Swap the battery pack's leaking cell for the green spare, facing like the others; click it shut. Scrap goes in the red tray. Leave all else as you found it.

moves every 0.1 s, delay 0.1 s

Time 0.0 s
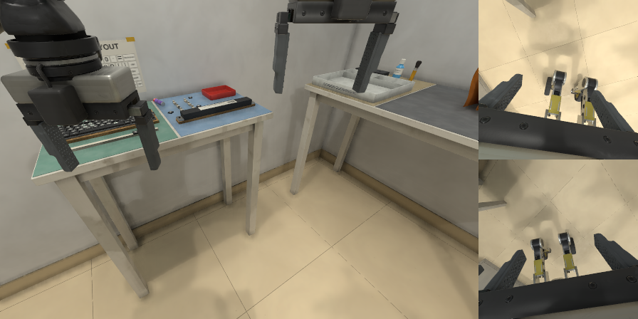C536 R528522328500600500600500503110e584499295 L453544310500600500600500503110e393521286 E498536

hold
E510499
E535498
E564497
E584496
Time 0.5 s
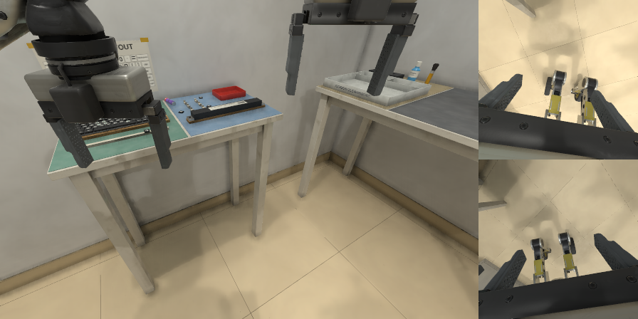C536 R536522325500600500600500495110e588500288 L459544313500600500600500495110e398521294 E503536

E583496
E560497
hold
hold
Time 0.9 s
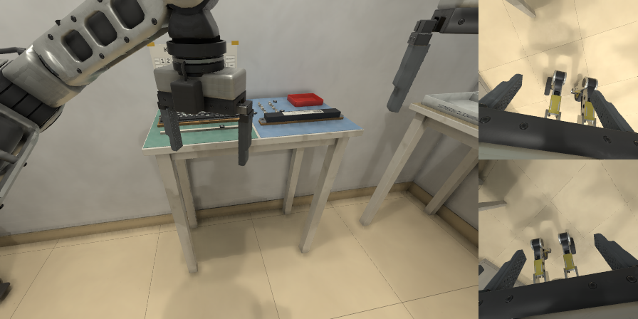C535 R564522309500600500593500464110e602500257 L488544322500600500593500464110e423521322 E521535

hold
hold
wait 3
B503500500
B509500500
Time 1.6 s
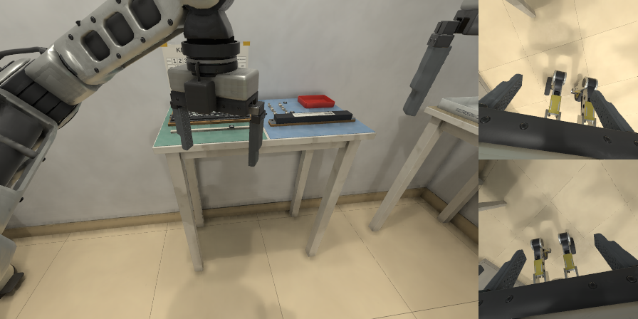C535 R566522307500600500592500461110e603500254 L490544322500600500592500461110e426521324 E523535

B518500500
B527500500
B536500500
B543500500
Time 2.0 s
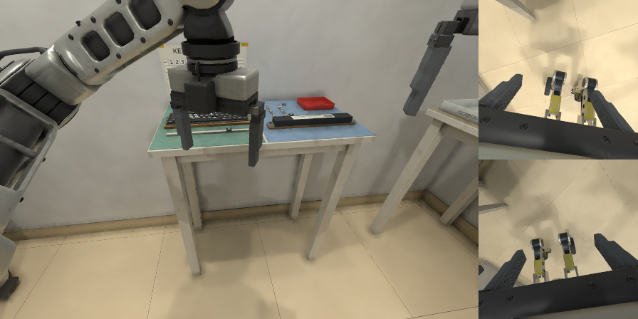C535 R566522307500600500592500461110e603500254 L490544322500600500592500461110e426522324 E523535

B549500500
B555500500
B560500500
B564500500
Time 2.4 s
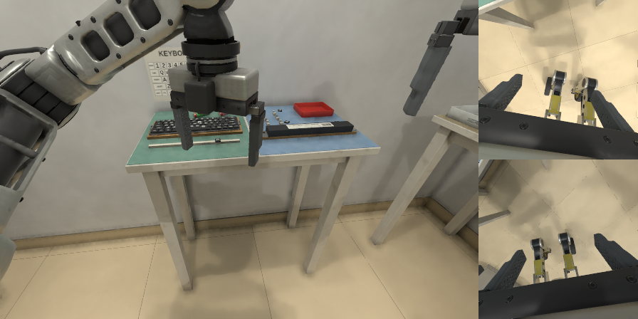C535 R566522307500600500592500461110e603500254 L490544322500600500592500461110e426521324 E523535

B566500500
B568500499
B568500499
B568500500
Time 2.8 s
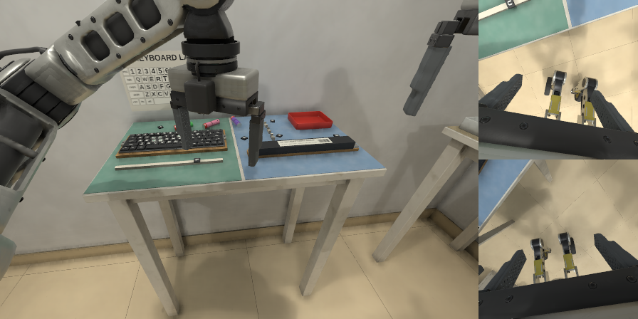C535 R566522307500600500592500461110e603500254 L490544322500600500592500461110e426521324 E523535

B567500500
B564500500
B560500500
B555500500
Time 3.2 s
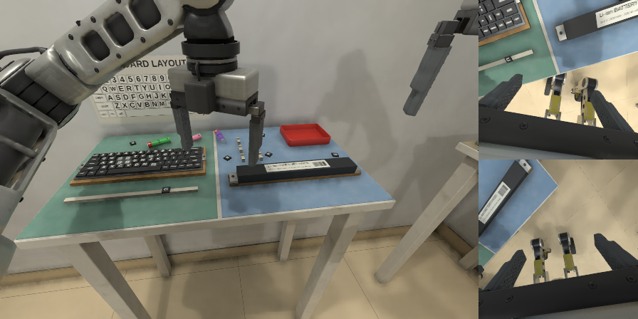C535 R566522307500600500592500461110e603500254 L490545322500600500592500461110e426521324 E523535

B550500500
B543500500
B536500500
B528500500
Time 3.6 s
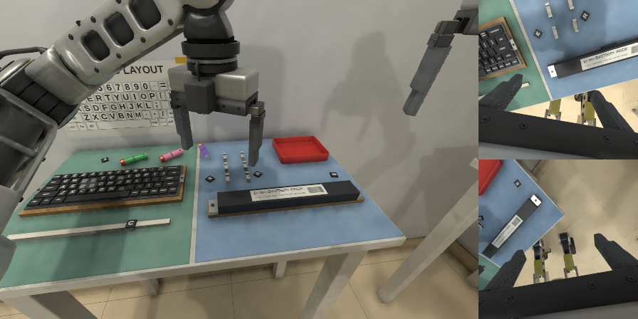C535 R566522307500600500592500461110e603500254 L490545322500600499592500461110e426521324 E523535

B520500500
B511500500
hold
hold
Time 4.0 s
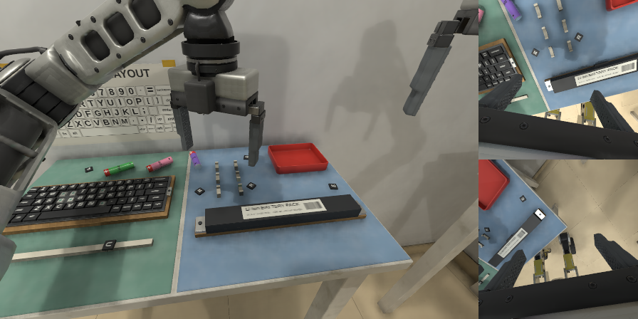C535 R566522307500600500592500461110e603500254 L490545322500600499592500461110e426521324 E523535

hold
hold
R495503501500503500497e498496499 L496501497500505500495e494496497
R487508502500507500489e496490498 L490502492500512500479e486493493
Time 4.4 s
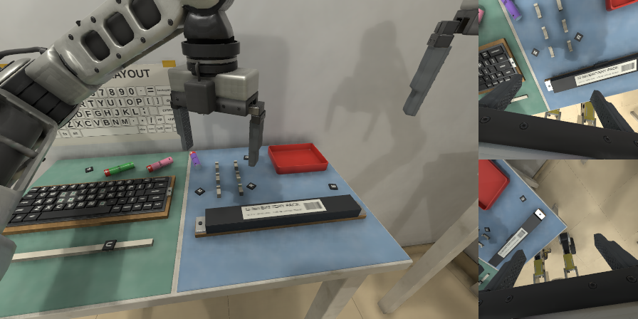C535 R566522307500600500592500461110e603500254 L490544322500600500592500461110e426521324 E523535

R476514503500514500500e491484498 L481504485500522500500e476490489
R467520505500520500489e485481501 L474505479500531500482e467489483
R459524506500524500500e481486508 L468506475500537500500e463491479
R455527506500526500490e479493515 L466506473500540500484e464501479
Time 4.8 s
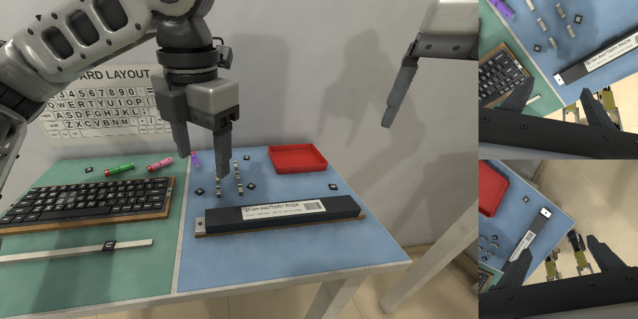C535 R556529308500600500583500444088e599494254 L483546316500600500576500434071e416518319 E523535

R453529506500527500500e476497519 L467506474500538500500e469508481
R453529507501528500487e474498519 L471506477499534501495
R455529507501531501500e472499519 L479505483499526501500
R458530506500531501497e471500518 L487503489500516501500
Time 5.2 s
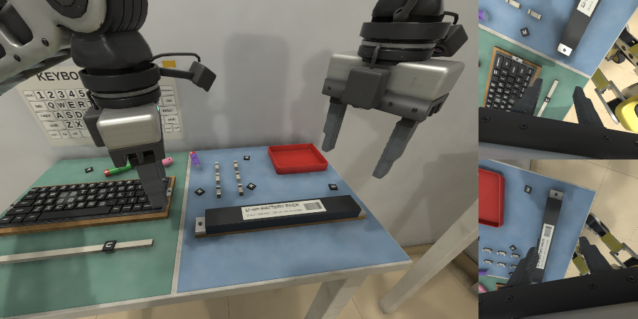C535 R536541311501600500553500415065e588491262 L469549304500600500528500404050e402520311 E523535

R465531505500525501500 L494501495500507500500
R474529504501517500500 L498500499
R486523502501509500500
R494516501500505501500
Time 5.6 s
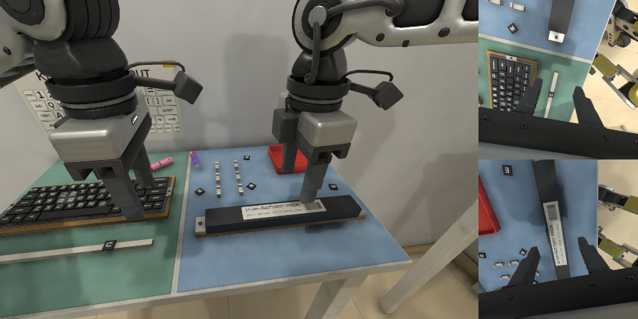C535 R520554313500600500518500402062e577492269 L465550301500600500514500401050e398521308 E523535

R499508501
R500502500
hold
hold
